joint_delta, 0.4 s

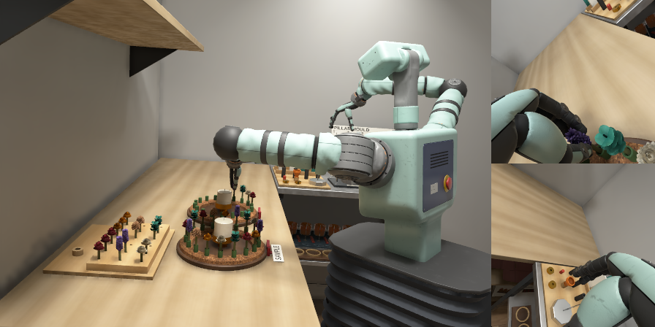R joints 16 130 5 110 131 -63 46, 456 -364 310, 0 0 -100, 100 0 0, 81, tips 13 -10 103, 18 89 104, 3 90 105. L joints 88 51 -80 87 88 -49 40, 614 79 86, 3 -7 -100, -81 58 -7, 8, tips 13 -28 104, 20 -50 106, 5 -48 105. Torso joints 225. Base. Camera -383 1085 454, 67 -71 -20, -72 -69 7

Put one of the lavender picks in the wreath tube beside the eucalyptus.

L501500501499503499499499i500500500 B500500500
